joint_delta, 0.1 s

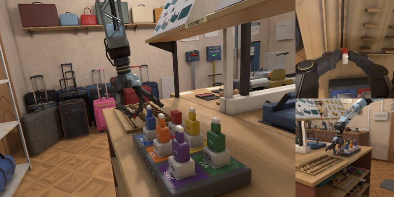R joints 54 90 52 106 70 -52 -99, 652 -111 77, 10 -4 -99, 93 -34 11, 6, tips 0 -17 175, 30 121 160, 0 13 177, -30 120 161. Torso joints 879. Camera 247 -771 304, 58 78 -21, 79 -61 -9

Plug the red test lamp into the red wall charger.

R527464512505549504449494t500537477i500492506m500447459r500492506
